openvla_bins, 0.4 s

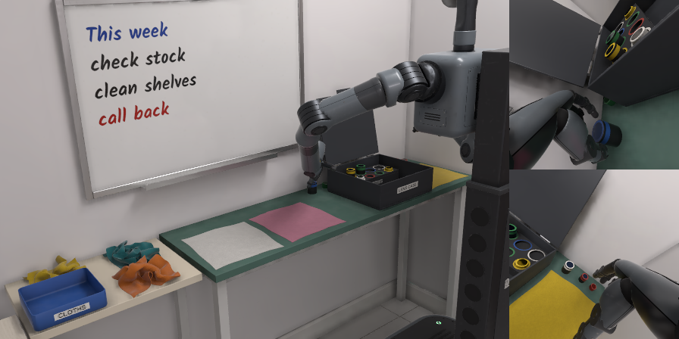R 743 -165 2184, 5 95 30, -58 -22 78, 96, tips 17 -13 122, 29 106 123, 6 107 125, -18 107 121. L 234 46 2077, -22 81 55, -36 45 -81, 32, tips 16 -13 124, 27 -80 125, 6 -44 75, -13 -40 67. Base. Camera 740, -5 -95 -30

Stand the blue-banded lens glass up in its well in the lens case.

128 128 128 128 128 128 255 128 128 128 128 128 128 128 128 128 128 128 128 128 131 129 128 128 128 86 128 128 128 128 128 128 128 128 128 128 128 128 128 128 128
